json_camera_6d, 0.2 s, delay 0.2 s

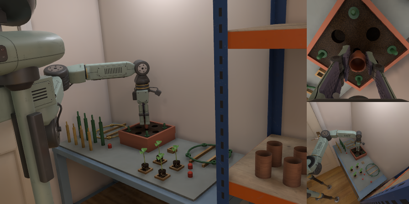R -40 82 1370, 7 97 25, 3 -25 97, 30. Base. Camera 543, -7 -96 -25
{"arm": {"position": [-0.040, 0.082, 1.370], "rotation": [-0.997, 0.059, 0.044, 0.028, -0.255, 0.967], "gripper": 0.030}, "base": [0.000, 0.000, 0.000]}

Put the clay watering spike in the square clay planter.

{"arm": {"position": [-0.038, 0.098, 1.372], "rotation": [-0.997, 0.066, 0.046, 0.028, -0.249, 0.968], "gripper": 0.028}, "base": [0.000, 0.000, 0.000]}
